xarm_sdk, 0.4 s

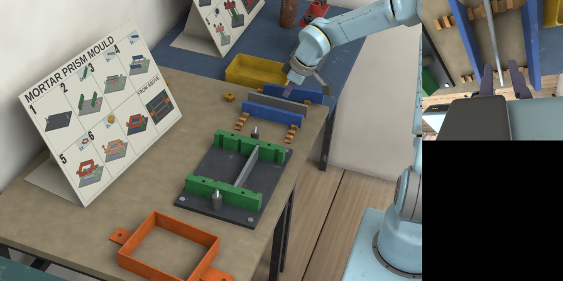R 465 -318 880, 34 1 -94, 0 -100 -1, 26. Camera 102 1130 1893, 29 -72 -63, -92 -39 2
arm.set_servo_cartesian([465.0, -317.6, 880.4, -179.3, -19.8, -0.2])
arm.set_gripper_position(302)

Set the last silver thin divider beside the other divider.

arm.set_servo_cartesian([479.5, -317.6, 841.8, -180.0, -19.3, 0.5])
arm.set_gripper_position(254)
